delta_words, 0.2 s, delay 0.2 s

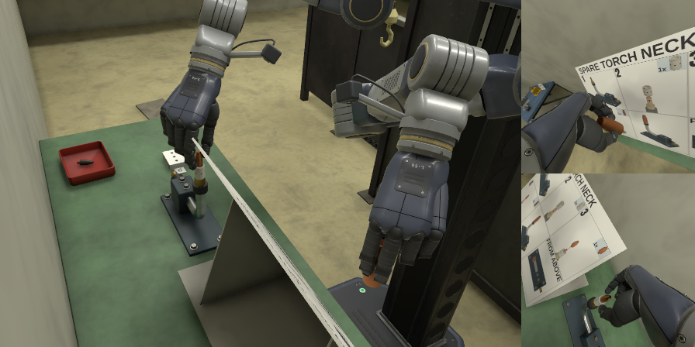R -89 422 643, 0 100 0, -43 0 -90, 12, tips 15 28 124, 15 66 125, 7 44 73, -10 40 66, -22 39 59. L 158 400 391, 0 100 0, 40 0 92, 17, tips 16 -30 124, 24 -62 126, 6 -61 126, -10 -43 56, -22 -42 51. Base. Camera 607, 2 58 82, 100 -4 0

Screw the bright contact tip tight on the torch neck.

R left 1 near 1 ccw 35 open 1t500500500i500500500m500500500r500500500l500500500 L right 0 close 15t501484495i498510497m500507497r500500500l500500500 B500500500
